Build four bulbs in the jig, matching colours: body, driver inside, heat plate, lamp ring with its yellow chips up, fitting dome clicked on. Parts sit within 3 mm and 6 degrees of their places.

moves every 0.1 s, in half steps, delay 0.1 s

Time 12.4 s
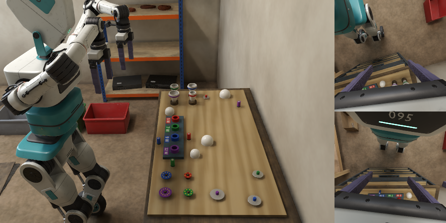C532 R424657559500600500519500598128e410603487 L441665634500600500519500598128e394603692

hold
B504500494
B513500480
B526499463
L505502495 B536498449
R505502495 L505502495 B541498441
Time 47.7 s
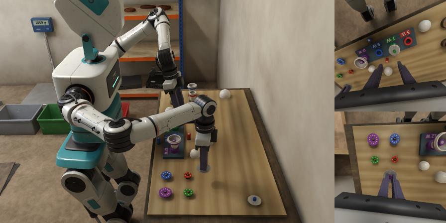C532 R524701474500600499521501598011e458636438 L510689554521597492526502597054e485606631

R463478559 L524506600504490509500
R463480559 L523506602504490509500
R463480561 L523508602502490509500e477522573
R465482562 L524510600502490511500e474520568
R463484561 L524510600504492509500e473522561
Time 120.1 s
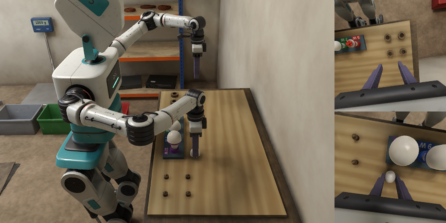C532 R521715511500600499504501600037e473642453 L531678620499600501504499600057e472618665

R493432519
R489424537
R485426554
R480438567
R475450578
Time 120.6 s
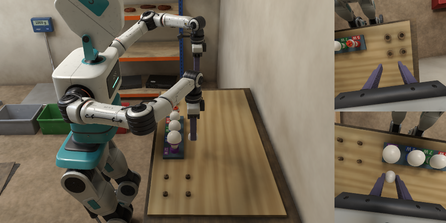C532 R518696520500600499504501600037e476633460 L531678620499600501504499600057e472618665

R474460584
R475470589
R474480591
R472486592
R472492592e512486571
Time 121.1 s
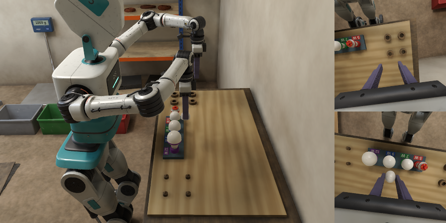C532 R512687541500600499504501600037e480629475 L531678620499600501504499600057e472618665

R472500592e509488574
R472506592e507496576
R476512585e504502571
R479516571
R486518552
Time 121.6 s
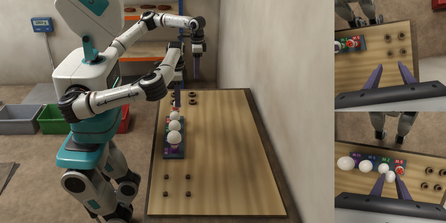C532 R504688568500600499504501600037e483627499 L531678620499600501504499600057e472618665

R490518535
R495514519
hold
R500502500
hold
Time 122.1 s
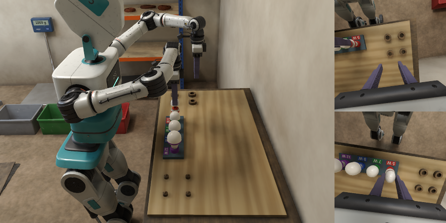C532 R502691575500600499504501600038e483628503 L531678620499600501504499600057e472618665

hold
R498512500
R498522500
R500528498
R500528498
